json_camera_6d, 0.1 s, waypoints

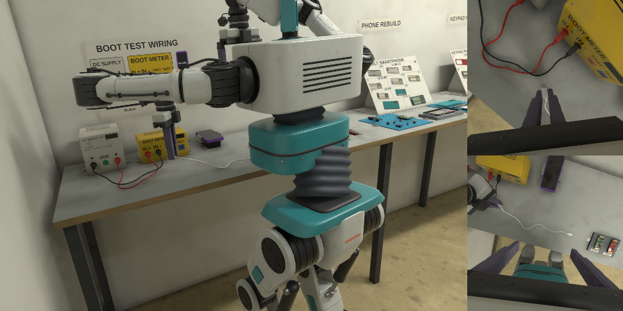R 31 -259 1071, 8 94 34, 85 -24 47, 128. L -218 -1 1123, 8 94 33, 21 -34 92, 15. Base. Camera 424, -8 -94 -34
{"right": {"position": [0.031, -0.259, 1.071], "rotation": [-0.525, -0.252, 0.813, 0.848, -0.245, 0.471], "gripper": 0.128}, "left": {"position": [-0.218, -0.001, 1.123], "rotation": [-0.974, 0.006, 0.228, 0.212, -0.343, 0.915], "gripper": 0.015}, "base": [0.000, 0.000, 0.000]}

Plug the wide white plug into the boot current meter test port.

{"right": {"position": [0.032, -0.259, 1.072], "rotation": [-0.524, -0.251, 0.814, 0.848, -0.244, 0.471], "gripper": 0.128}, "left": {"position": [-0.210, -0.010, 1.148], "rotation": [-0.882, -0.088, 0.463, 0.464, -0.338, 0.819], "gripper": 0.000}, "base": [0.000, 0.000, -0.001]}
